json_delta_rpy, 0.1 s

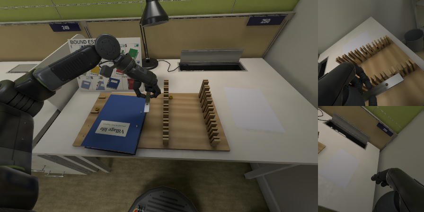R 370 -479 384, 0 0 -100, 100 0 0, 96, tips 15 -12 123, 21 106 124, 4 106 125, -13 107 122, -28 104 102. L 476 145 159, -7 -2 -100, -20 98 0, 6, tips 18 -32 107, 18 -60 108, 6 -44 63, -10 -42 56, -22 -41 51. Base. Head 13 40. Camera 163 18 499, 62 17 -76, 22 -98 -4

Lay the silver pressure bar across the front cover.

{"left": {"position": {"x": -7.8, "y": 8.5, "z": -15.9}, "rotation": {"roll": -0.2, "pitch": 0.0, "yaw": -1.6}, "grip": 0.00}}
